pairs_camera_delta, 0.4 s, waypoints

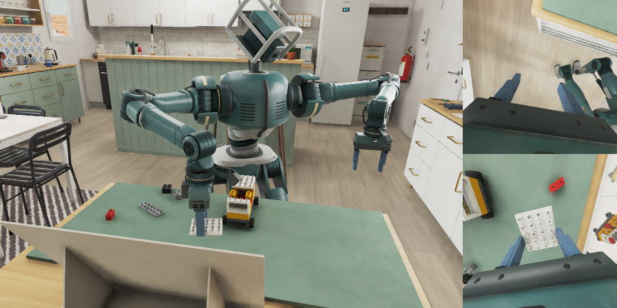R -75 174 786, -1 94 35, 1 35 -94, 63. L 481 47 1098, -1 93 37, -99 -7 16, 75. Base. Camera 546, 1 -93 -36

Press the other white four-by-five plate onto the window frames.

R: position x=+32 y=-46 z=+27 rotation rx=+0.6 ry=-29.0 rz=-11.4 grip=-11 | L: position x=+0 y=+0 z=+0 | base forward=+0 left=+0 turn_left=+0.0
